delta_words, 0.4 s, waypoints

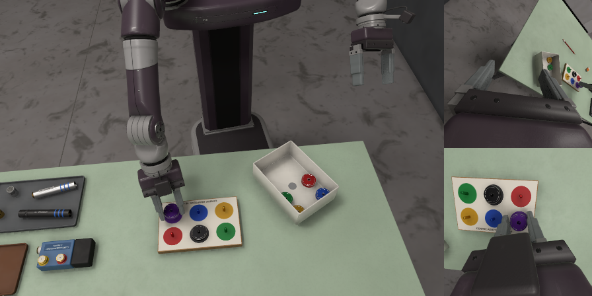R -158 769 401, 13 92 -38, -95 1 -30, 37. L 349 621 673, 5 69 -72, -88 -32 -36, 94. Camera 1669, -4 79 61, 100 5 0

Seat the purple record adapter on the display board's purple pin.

R left 1 down 11 away 1 tipaway 0 close 2 L right 0
